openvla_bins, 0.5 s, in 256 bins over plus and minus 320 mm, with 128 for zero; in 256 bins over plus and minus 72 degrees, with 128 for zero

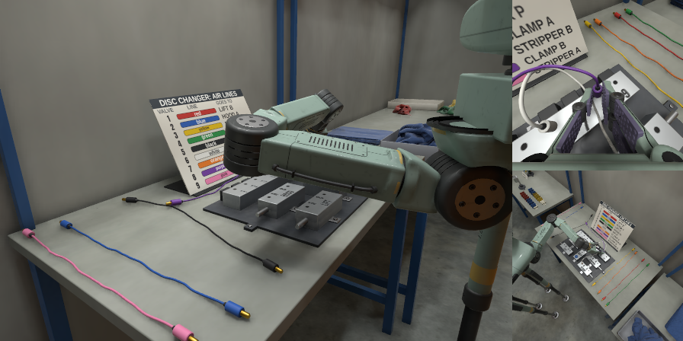R 138 -61 1091, -19 45 87, 96 -11 27, 15. Base. Camera 362, -2 -95 -31

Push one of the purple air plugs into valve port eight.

128 130 129 112 130 124 0 128 128 128
